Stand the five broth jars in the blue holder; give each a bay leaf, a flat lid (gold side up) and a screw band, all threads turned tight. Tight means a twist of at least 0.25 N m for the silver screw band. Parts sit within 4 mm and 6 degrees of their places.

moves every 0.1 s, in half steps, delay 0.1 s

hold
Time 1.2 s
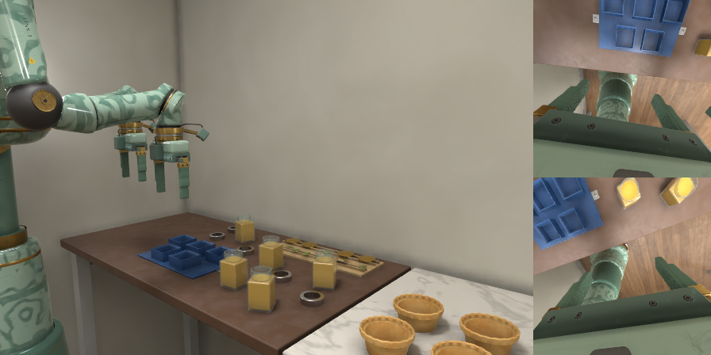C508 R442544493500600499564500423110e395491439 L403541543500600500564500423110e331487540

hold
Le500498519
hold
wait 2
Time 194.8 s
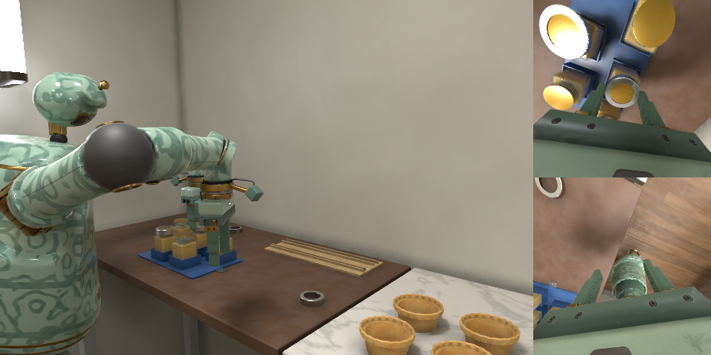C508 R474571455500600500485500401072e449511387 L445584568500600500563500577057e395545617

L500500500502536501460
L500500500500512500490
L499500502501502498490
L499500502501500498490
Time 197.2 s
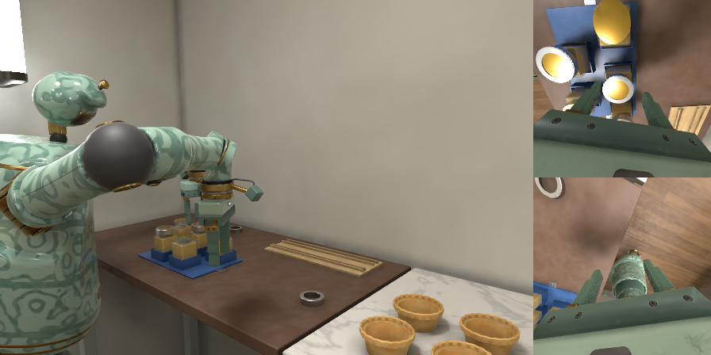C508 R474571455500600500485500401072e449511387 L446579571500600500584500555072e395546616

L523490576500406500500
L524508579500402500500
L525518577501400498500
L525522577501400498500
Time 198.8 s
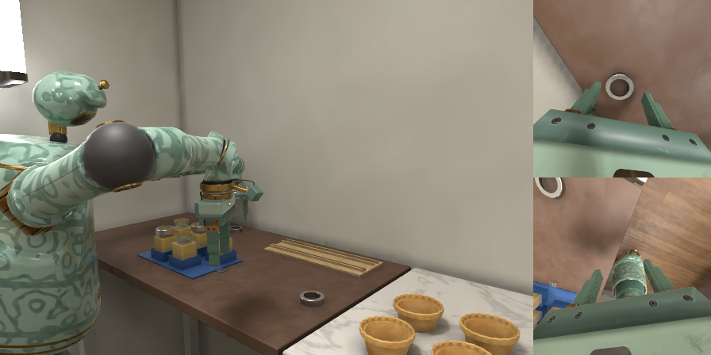C508 R474571455501600500485500401072e449511387 L467598635499600500403499474072e397541616

hold
L501502498
hold
hold
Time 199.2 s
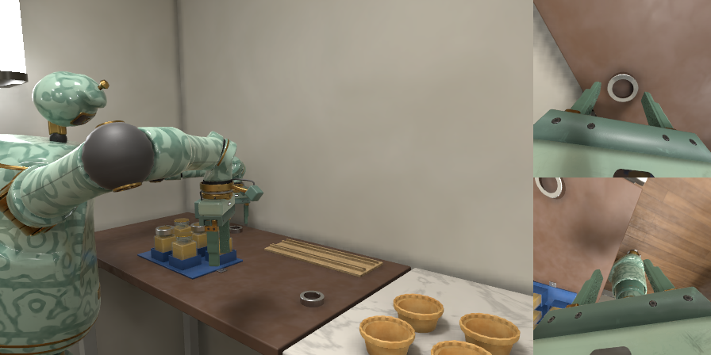C508 R474571455501600500485500401072e449511387 L468601636500600500405500470072e399543615

L498512499
L498524499
L498528499
L497526501
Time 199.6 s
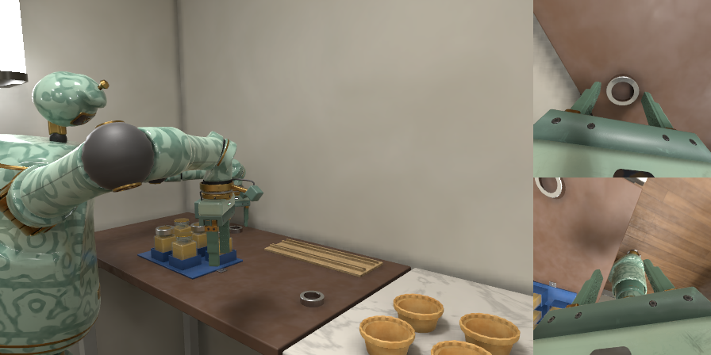C508 R474571455500600500485500401072e449511387 L468604635500600500404500471072e399544614

L497516501
hold
hold
L498500499501500498460
L498500499500500500460
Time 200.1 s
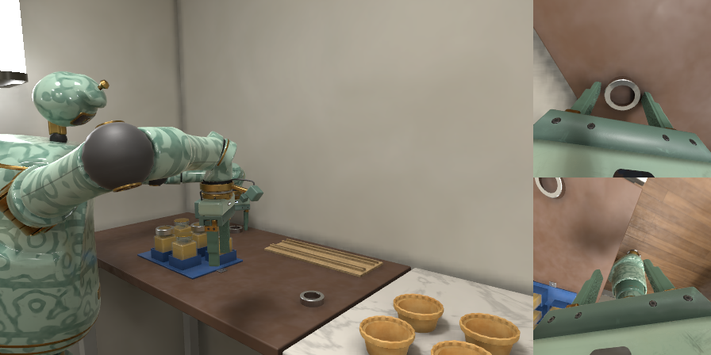C508 R474571455500600500485500401072e449511387 L467607636500600500404500471072e399546614

L498498499500500500460
L500498500500500500490
L499498502500500500490
L500498500500500500490
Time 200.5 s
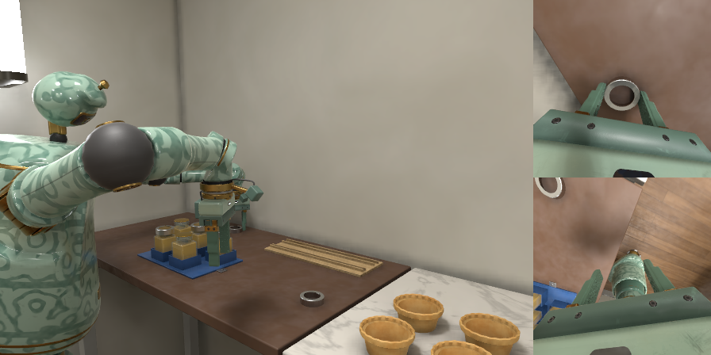C508 R474571455500600500485500401072e449511387 L467607636500600500404500471057e398546614

hold
L498500499
hold
hold
hold
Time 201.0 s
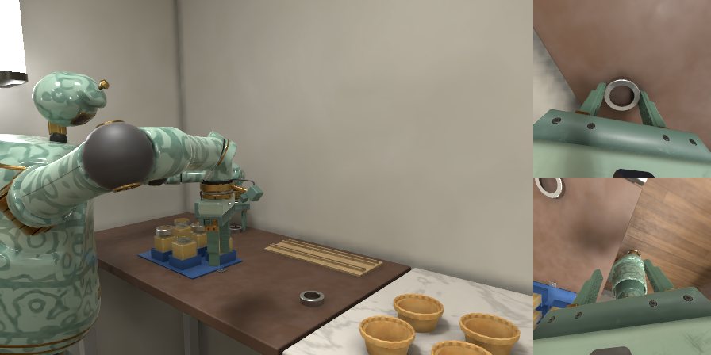C508 R474571455500600500485500401072e449511387 L467607636500600500404500471057e398546614

L498484499500498500500
L494466494500490500500
L483444478500470500500
L469428462500448500500
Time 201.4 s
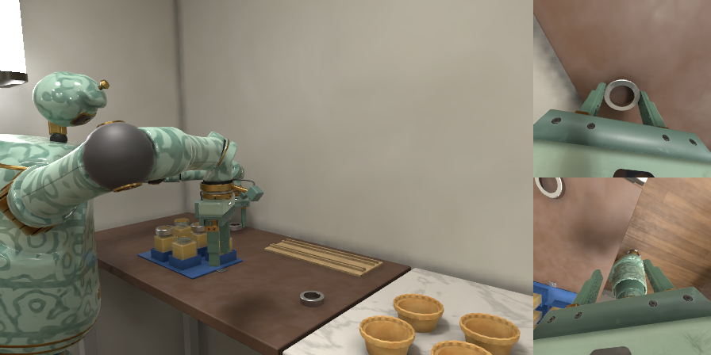C508 R474571455500600500485500401072e449511387 L467603635500600500406500465057e397545615

L456430446500426500500
L447442437499412502500
L442454431497404501500
L441462428497402501500
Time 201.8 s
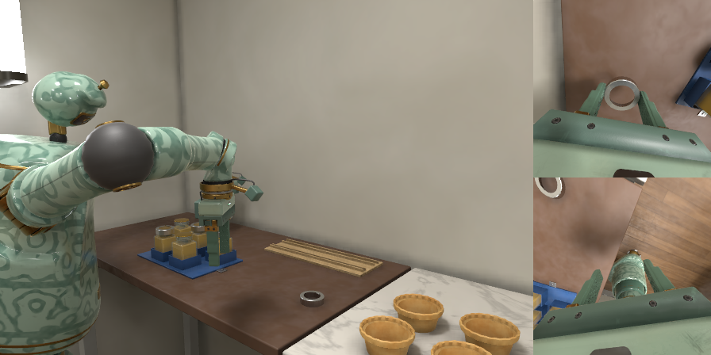C508 R474571455500600500485500401072e449511387 L458589623501600502439502421057e386537622

L441466428497400501500
L443468429496400502500
L443468429496400502500
L443470429497402501500e469464504
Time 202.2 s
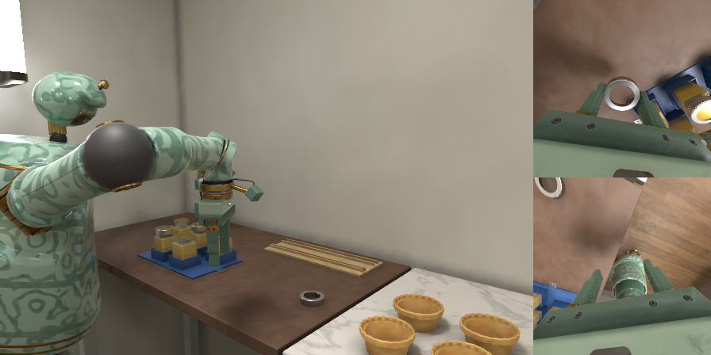C508 R474571455500600500485500401072e449511387 L445582608501600501508501400057e376531625

L443472429499402502500
L443474429499402502500
L445484433499404502500
L449496438498410499500
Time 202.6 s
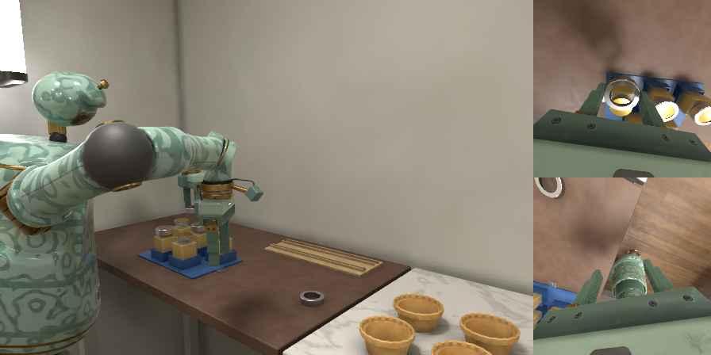C508 R474571455500600500485500401072e449511387 L434577593500600501571500430057e370524626

L464510456498436499500
L480520476499466502500
L493516489499486502500
L498506496
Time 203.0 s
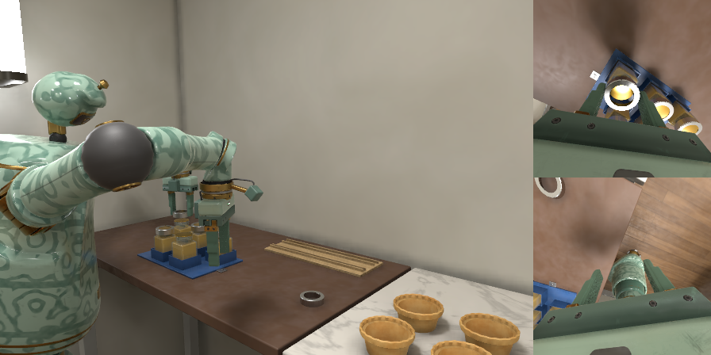C508 R474571455500600500485500401072e450511387 L427579586500600501593501463057e368522626

hold
hold
L498504499498500499500
L498512499
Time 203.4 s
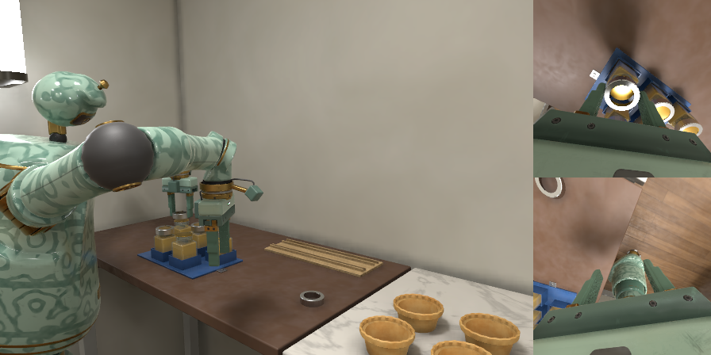C508 R474571455501600500485500401072e449511387 L427580585500600500593500464057e368522626

L498516499
L500514500
L500508500
hold
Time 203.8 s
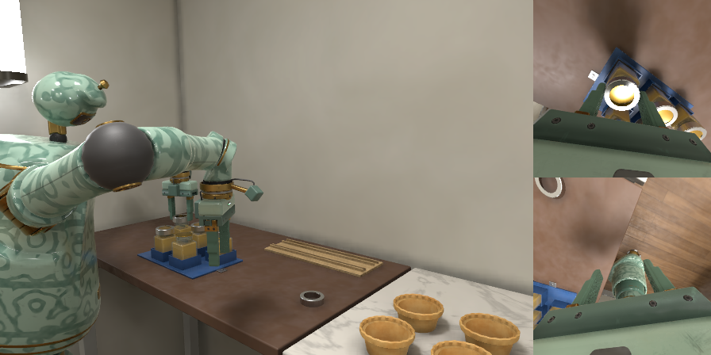C508 R474571455500600500485500401072e449511387 L427583585500600500593500464057e367524627

L498500499
hold
L498500499500500500510
L500498500500500500505
L500498500
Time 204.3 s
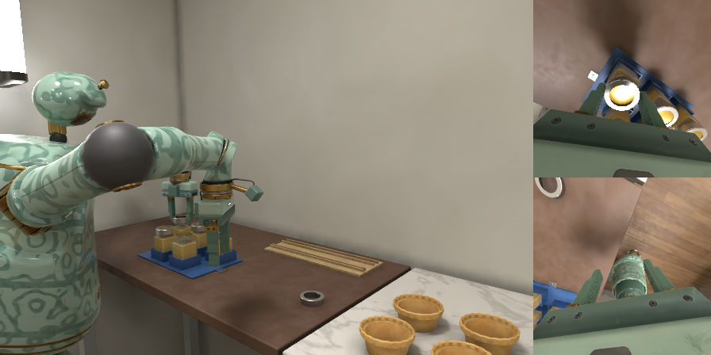C508 R474571455500600500485500401072e449511387 L427583585500600500593500464067e367524627

hold
L498500499500500500460
L498500499500500500460
L498500499500500500490
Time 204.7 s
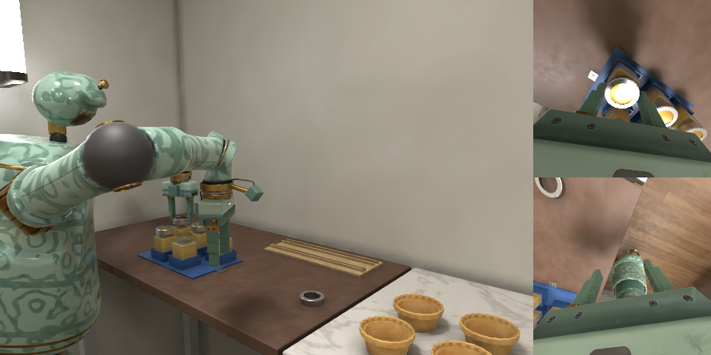C508 R474571455500600500485500401072e449511387 L427583585500600500593500464057e367524627

L498500499500500500490
L500500500500500500490
hold
L500502500500506500500
L498502499500530500500
L498504499500558500500
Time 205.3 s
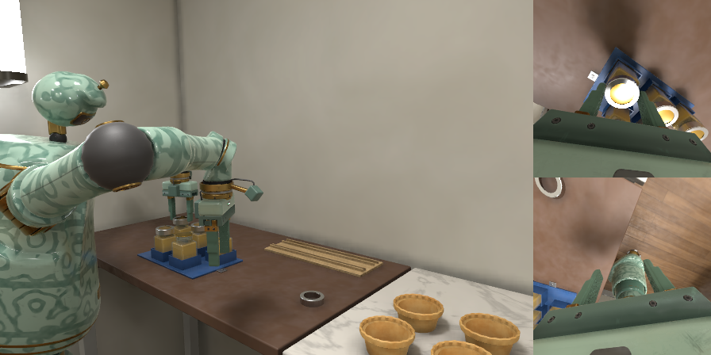C508 R474571455501600500485500401072e449511387 L427583585500600500592500460057e367524627

L497504501500584500500
L497504501500602500500
L499504502500608500500
L500504500500610500500
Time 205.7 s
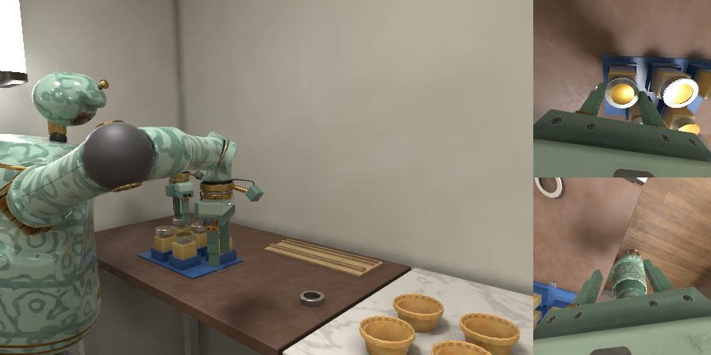C508 R474571455500600500485500401072e449511387 L427583585500600500550500413057e367526627

L500504500500610500500
L498504499500610500500
L497504501500610500500
L497504501498610499500
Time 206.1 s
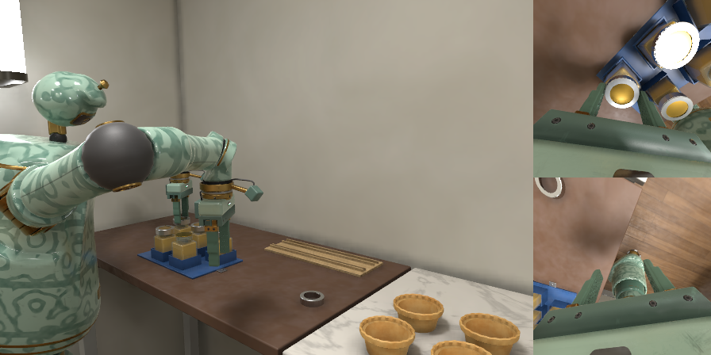C508 R474571455500600500485500401072e449511387 L427583585500600500473500404057e368529627

L497504501498610499500e497508501
L499504502501610498500
L499504502501608498500
L500504500501608498500
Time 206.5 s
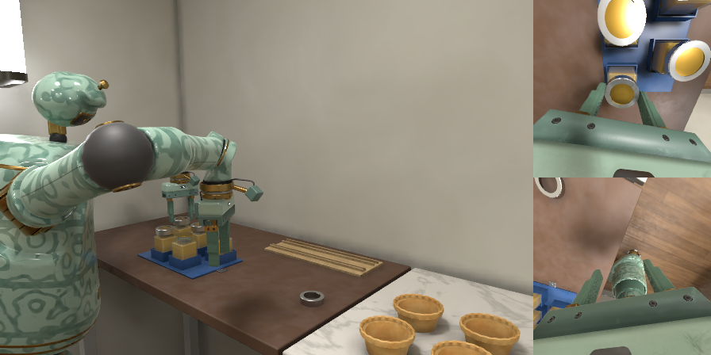C508 R474571455501600500485500401072e449511387 L427583585500600499412500453057e368531627

L500504500501610498500
L500504500501610498500
L499504502501610498500
L499504502501610498500
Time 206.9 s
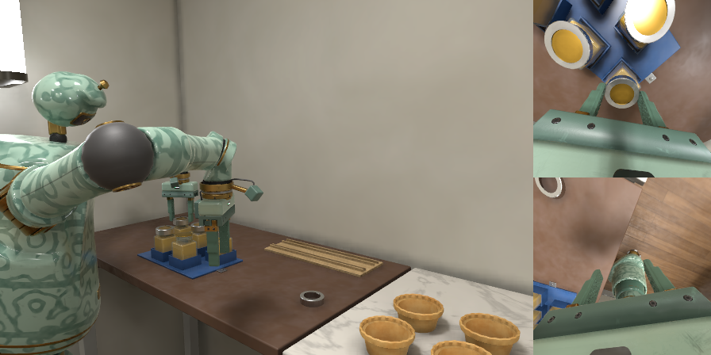C508 R474571455501600500485500401072e449511387 L427584585500600499405500531057e368534627

L500504500501610498500
L500504500499610497500
L500504500498610499500
L500504500500612500500
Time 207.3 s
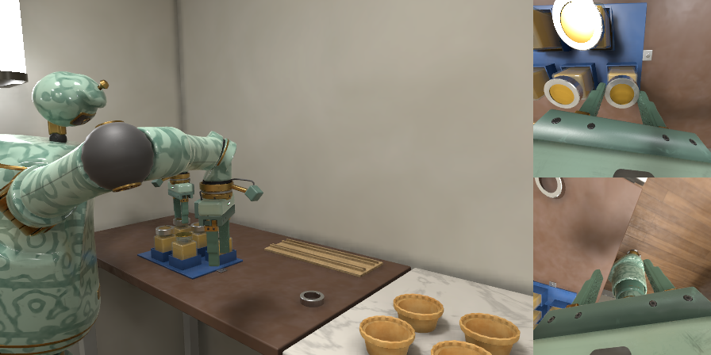C508 R474571455501600500485500401072e449511387 L427584585500600499455501590057e368537627

L500502500501610498500
L500502500499610497500
L500502500500610500500
L500502500500608500500e503510499
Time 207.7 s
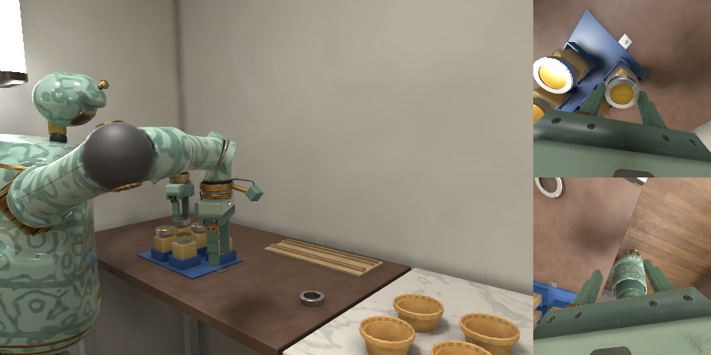C508 R474571455500600500485500401072e449511387 L427584585500600499533501594057e368541627

L500502500501594498500
L500502500499578497510
L500502500500546500508
L500500500500516500500
